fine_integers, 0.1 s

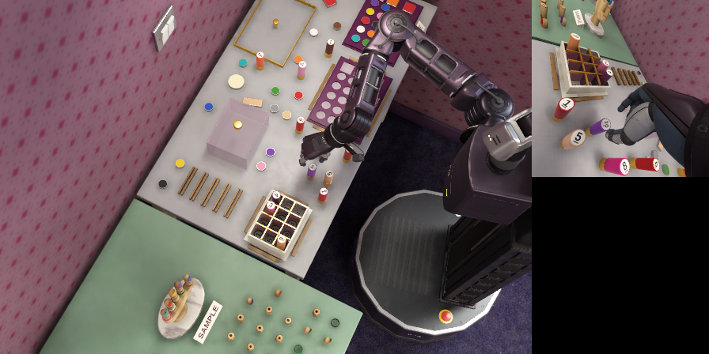R 469 -14 108, 0 0 -100, 91 42 1, 22, tips 13 15 104, 13 63 105, 5 36 62, -8 34 56, -18 33 51. Base. Camera 474 688 1801, 6 -35 -94, -98 -21 2
46897,-1403,10842,16834,26496,79,2207,1265,1525,10442,1276,6349,10535,503,3634,6220,-827,3371,5559,-1812,3306,5051,0,0,0

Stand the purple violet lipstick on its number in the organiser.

46733,-1291,9008,16833,26497,80,2219,1277,1467,10442,1273,6354,10533,498,3635,6231,-828,3372,5562,-1759,3296,5027,22,0,1
